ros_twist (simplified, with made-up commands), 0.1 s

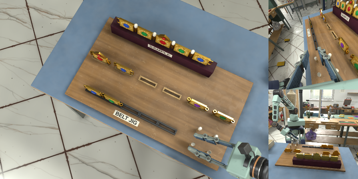R 493 -9 112, 28 76 -58, 94 -34 0, 35. Base. Camera 408 189 1039, 25 3 -97, 12 -99 0

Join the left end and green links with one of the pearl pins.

twist: {linear: {x: -0.003, y: -0.004, z: -0.042}, angular: {x: -0.08, y: -0.01, z: 0.00}}
gripper: {position: 0.031}
cmd_vel: {linear: {x: 0.000, y: 0.000}, angular: {z: 0.00}}
